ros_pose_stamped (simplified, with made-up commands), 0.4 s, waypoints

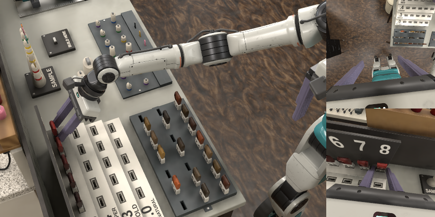R 714 -552 892, 63 -12 -77, -18 -98 0, 43. L 373 13 1297, 0 0 -100, 0 -100 0, 128. Camera 869 206 1991, -33 -48 -81, -83 56 1
right_pose: {position: {x: 0.7139, y: -0.5517, z: 0.8921}, orientation: {x: 0.936, y: -0.085, z: 0.339, w: 0.032}}
right_gripper: {position: 0.0428}
left_pose: {position: {x: 0.3727, y: 0.0127, z: 1.2973}, orientation: {x: 1.000, y: 0.000, z: 0.000, w: 0.000}}
left_gripper: {position: 0.1280}

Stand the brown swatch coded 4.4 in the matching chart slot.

right_pose: {position: {x: 0.5694, y: -0.4899, z: 0.9112}, orientation: {x: 0.947, y: -0.087, z: 0.309, w: 0.030}}
left_pose: {position: {x: 0.3722, y: 0.0122, z: 1.2974}, orientation: {x: 1.000, y: 0.000, z: 0.000, w: 0.000}}
